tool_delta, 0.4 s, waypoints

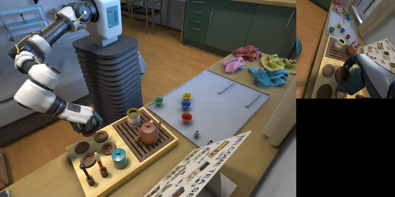R -247 482 422, 0 100 0, 97 0 24, 52, tips 15 13 124, 24 79 125, 6 79 125, -10 43 56, -22 42 51. Base. Camera 631, -3 63 77, 100 4 0

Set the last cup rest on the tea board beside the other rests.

R500501500500500501486t500509499i499495500m500495499r500500500l501499501 B501490462
